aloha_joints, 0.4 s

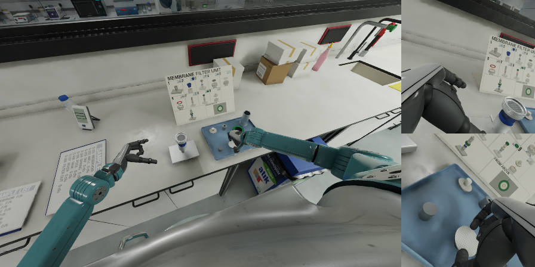R joints 17 54 -47 97 20 -43 50, 430 -332 20, 0 0 -100, 100 0 0, 24, tips 16 19 106, 16 74 107, 6 43 69. L joints 4 32 -29 114 32 -32 69, 435 81 174, 17 -85 -50, -98 -19 0, 72, tips 15 12 123, 16 -106 124, 6 -44 74. Torso joints 503. Base. Camera 92 -24 653, 59 -20 -78, -33 -95 0
[0.072, 0.561, -0.507, 1.988, 0.550, -0.556, 1.201, 0.75, 0.015, 0.012, 0.123, 0.016, -0.106, 0.124, 0.006, -0.044, 0.074, 0.293, 0.940, -0.824, 1.692, 0.357, -0.757, 0.878, 0.25, 0.016, 0.019, 0.106, 0.016, 0.074, 0.107, 0.006, 0.043, 0.069, 0.503, 0.000, 0.000, 0.000]

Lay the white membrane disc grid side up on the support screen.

[0.071, 0.561, -0.507, 1.988, 0.550, -0.556, 1.201, 0.75, 0.015, 0.012, 0.123, 0.016, -0.106, 0.124, 0.006, -0.044, 0.074, 0.294, 0.949, -0.821, 1.709, 0.364, -0.767, 0.879, 0.24, 0.016, 0.020, 0.106, 0.016, 0.072, 0.107, 0.006, 0.043, 0.069, 0.503, 0.000, 0.000, 0.000]
